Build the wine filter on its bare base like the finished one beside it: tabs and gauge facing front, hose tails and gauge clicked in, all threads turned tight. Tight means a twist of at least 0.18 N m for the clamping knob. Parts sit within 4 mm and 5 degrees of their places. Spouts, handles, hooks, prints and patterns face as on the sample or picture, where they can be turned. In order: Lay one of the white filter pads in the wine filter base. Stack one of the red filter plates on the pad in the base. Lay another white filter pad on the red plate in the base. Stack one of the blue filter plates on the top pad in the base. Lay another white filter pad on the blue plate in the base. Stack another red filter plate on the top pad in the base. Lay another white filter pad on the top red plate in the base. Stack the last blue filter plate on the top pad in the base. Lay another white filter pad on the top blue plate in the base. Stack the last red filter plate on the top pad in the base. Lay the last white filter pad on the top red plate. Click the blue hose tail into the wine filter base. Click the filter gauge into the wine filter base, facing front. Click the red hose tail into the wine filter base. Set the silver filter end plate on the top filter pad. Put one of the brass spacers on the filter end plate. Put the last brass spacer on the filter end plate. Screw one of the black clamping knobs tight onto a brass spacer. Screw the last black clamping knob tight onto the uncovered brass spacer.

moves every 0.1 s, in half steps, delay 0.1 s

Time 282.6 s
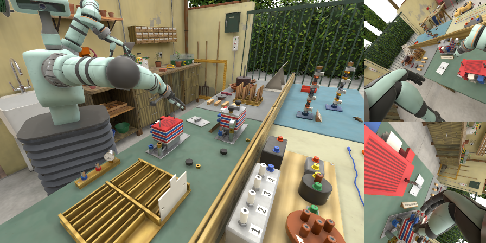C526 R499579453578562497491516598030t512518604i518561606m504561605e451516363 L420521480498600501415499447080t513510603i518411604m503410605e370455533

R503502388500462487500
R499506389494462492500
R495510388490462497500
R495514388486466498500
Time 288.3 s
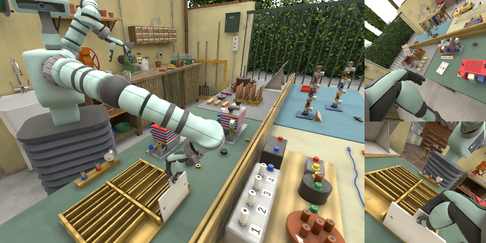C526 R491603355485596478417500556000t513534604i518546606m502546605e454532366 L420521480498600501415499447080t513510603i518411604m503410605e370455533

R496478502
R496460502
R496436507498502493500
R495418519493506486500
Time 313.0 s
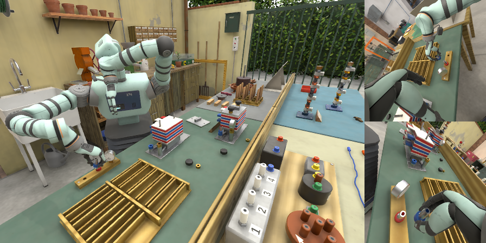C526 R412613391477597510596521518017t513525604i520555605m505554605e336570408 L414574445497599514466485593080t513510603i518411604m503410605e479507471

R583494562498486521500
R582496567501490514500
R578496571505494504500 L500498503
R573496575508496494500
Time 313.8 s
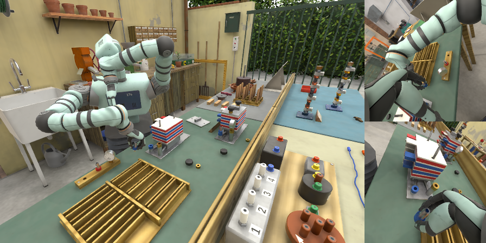C526 R444612419471595514592524530016t512525604i521555606m506554605e363573407 L414574446497599514466485593080t513510603i518411604m503410605e479507471

R541504566513512469500
R533510560506514474500t503513496
R521512541499514483500
R507510519495510493500
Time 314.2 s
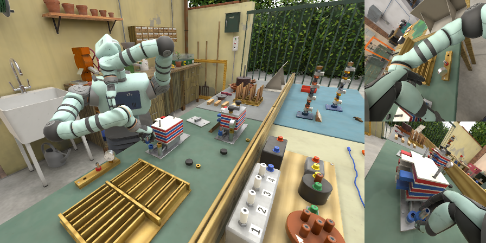C526 R455615435494597522598501522016t513525604i521555606m506554605e364586409 L414574446497599514466485593080t513510603i518411604m503410605e479507471

R502504507
hold
hold
hold
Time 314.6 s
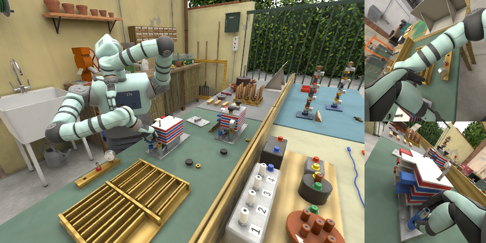C526 R456616436496598521598500519016t513525604i521555606m506554605e364587409 L414574446497599514466485593080t513510603i518411604m503410605e479507471

hold
R497498500
hold
R499498502
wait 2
R500498503
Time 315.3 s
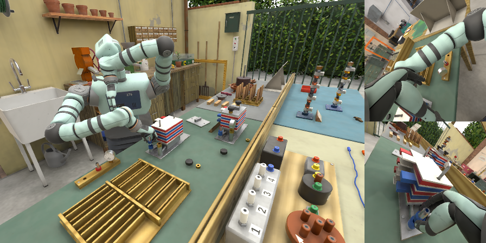C526 R455616436496598521598500519016t513525604i521555606m506554605e364587409 L414574446497599514466485593080t513510603i518411604m503410605e479507471

R499500502
R499502502
R500504503
R500506503
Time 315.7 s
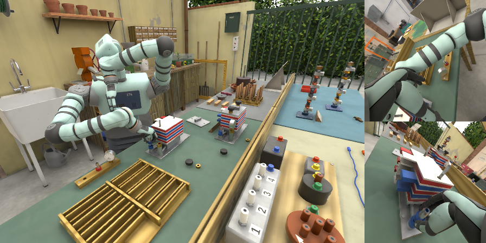C526 R455617436496598521598500519016t513525604i521555606m506554605e364588409 L414574446497599514466485593080t513510603i518411604m503410605e479507471

R499506502
Ri498491497
hold
R500498503
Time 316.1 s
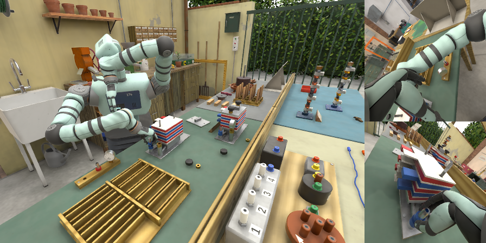C526 R455618436496598521598500519016t513525604i521555605m506554605e363589410 L414574446497599514466485593080t513510603i518411604m503410605e479507471

hold
hold
hold
R500500500t503522492i498487496m499491497
R500504500t505534483i497480492m499485493
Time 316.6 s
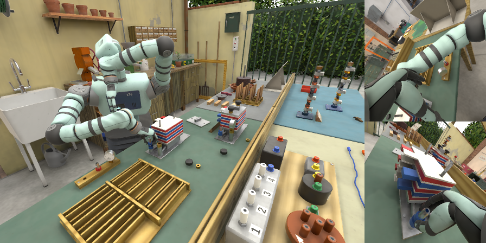C526 R455619436496598521598500519016t513525604i520555605m506554605e364589410 L414574446497599514466485593080t513510603i518411604m503410605e479507471

R500506503t506537480i496478491m499483492
R499506504m499482491
R499510502t505534482m499483492
R499514502t503532484i502478492m499485493
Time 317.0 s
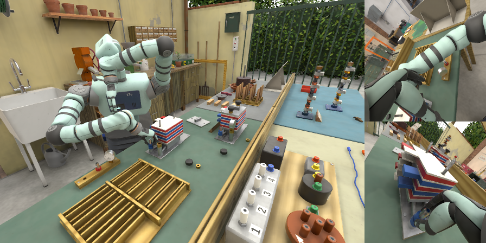C526 R456620436496598521598500519015t517527604i514555605m505552605e363590410 L414574446497599514466486593080t513510603i518411604m503410605e479507471

R497518503t499531485i503479492m499487494
R497520503t498529487i501480493m499488495
R497520503t499526489i496485495
Rt499523491i495487496m501490496
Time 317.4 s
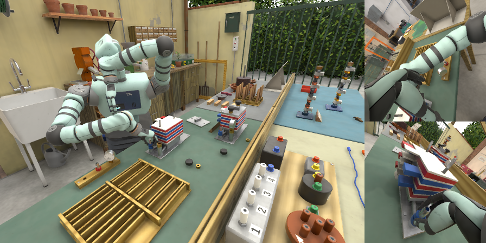C526 R455621436497598521598499519014t517527604i523554605m504552604e363590410 L414574446497599514466486593080t513510603i518411604m503410605e479507471

Rt498521492i496487496m501491496
Rt498520493i497487496
R499516504t498521492
R499510504t499524490i497485495m500489495
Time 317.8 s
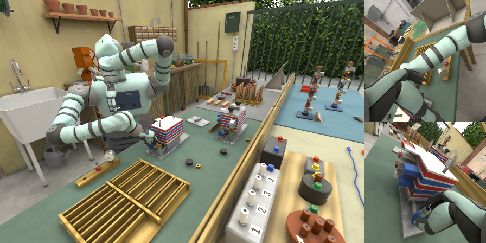C526 R455621435497598521598499519015t517527604i522555606m505552604e363590410 L414574446497599514466485593080t513510603i518411604m503410605e479507471

R499502504t499526489i496484495m500488495
R499496504t499527488i496483494
R499490504m499487494
hold
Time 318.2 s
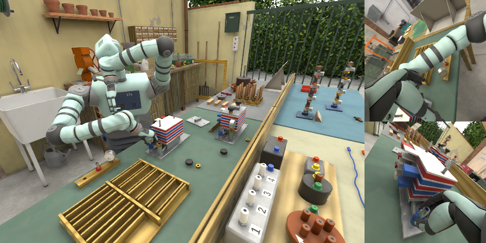C526 R455620436496598521598500519015t515527604i521555606m505553605e363590410 L414574445497599514466485593080t513510603i518411604m503410605e479507471

Rt502525489i497484494
hold
R499496502t503523490i497485495m501488494
hold
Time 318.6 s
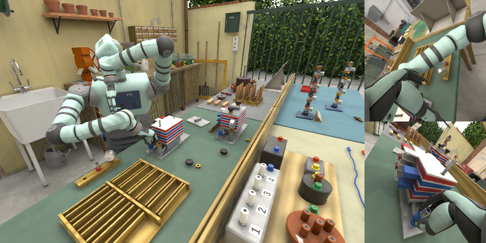C526 R455620436496598521598500519015t514527604i521555606m504553605e363589410 L414574446497599514466486593080t513510603i518411604m503410605e479507471

R499492502t503523491
R500488503t503523491
R500488503
R500488503
